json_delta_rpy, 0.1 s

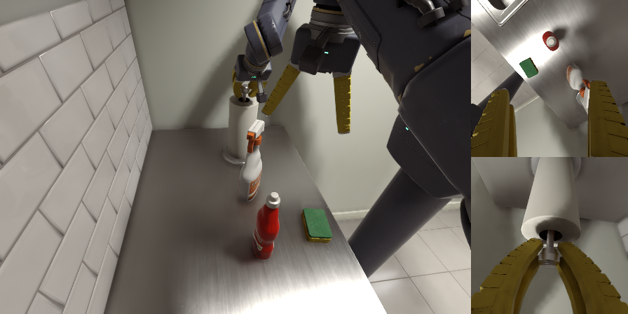R 551 -267 1176, 8 -60 -79, 99 13 0, 22. L 476 76 1272, 0 0 -100, 90 -44 0, 110. Camera 640 435 1486, -8 -76 -65, -100 6 5

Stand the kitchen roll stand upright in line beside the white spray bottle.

{"right": {"position": {"x": 0.0, "y": 0.4, "z": 0.4}, "grip": 0.56}}
